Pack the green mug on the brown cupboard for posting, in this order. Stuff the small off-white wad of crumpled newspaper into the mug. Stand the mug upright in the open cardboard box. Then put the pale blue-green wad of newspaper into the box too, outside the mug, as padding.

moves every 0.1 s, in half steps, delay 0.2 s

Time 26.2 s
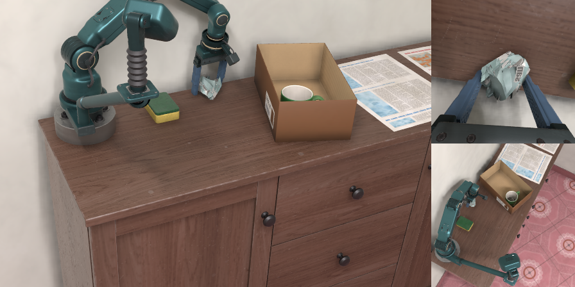C534 R498728644490598517414500449061

R507442491
R515424485
R522418481
R527420477
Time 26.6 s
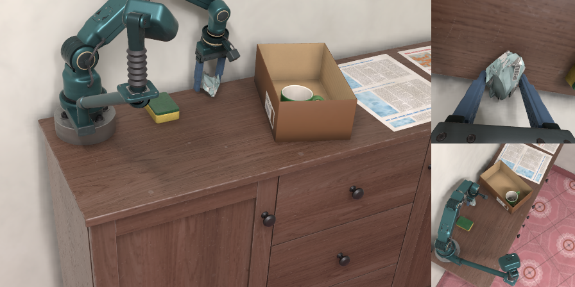C534 R498721643490598517414500449051

R524438480500500500496
R516462486
hold
hold
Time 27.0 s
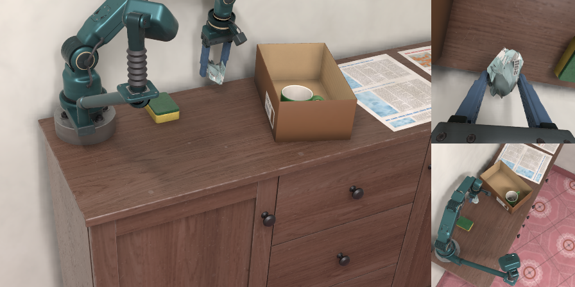C534 R502711640490598517414500449048

hold
hold
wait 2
R502486501502512499500
R504474501505524497500
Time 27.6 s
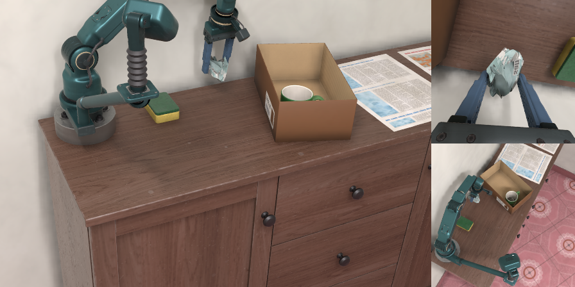C534 R503710640490598517414500449048

R508460502509536496500
R510456503512544495500
R514454502512548495500
R519454499512550495500
